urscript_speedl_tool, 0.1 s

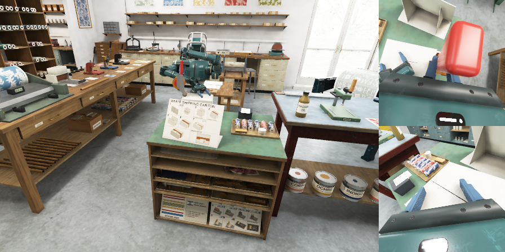R 152 579 1811, 55 43 -72, -79 0 -61, 84. L -60 396 1838, -10 78 -61, -99 1 16, 22. Base. Camera 786, 1 44 90, 100 -1 0

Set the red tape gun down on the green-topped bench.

speedl(in_tool([0.008, -0.029, -0.131, -0.46, -0.14, 0.29]), a=5) # right
rq_move(112) # right
speedl(in_tool([0.003, -0.042, -0.003, -0.05, 0.01, -0.04]), a=5) # left
rq_move(255) # left
set_base([0.000, 0.000, 0.00])
